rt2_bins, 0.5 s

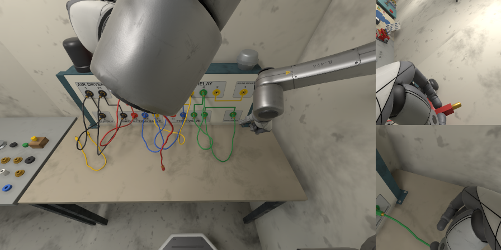R 556 -260 243, 44 35 -83, 0 -92 -39, 10, tips 17 32 122, 18 69 124, 7 47 80, -11 43 71. L 467 112 650, 99 -9 -7, -9 -100 5, 2, tips 17 -37 123, 19 -61 123, 7 -49 68, -11 -47 60. Base. Head -1 47. Camera 134 -3 703, 68 -1 -73, -1 -100 0

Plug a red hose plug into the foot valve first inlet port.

0 128 128 128 128 128 128 231 128 128 128 128 128 128 128 128 128 128 128 128 128 128 128 128 128 128 255 128 128 128 128 128 128 128 128 128 128 128 128 128 128 128 128 128
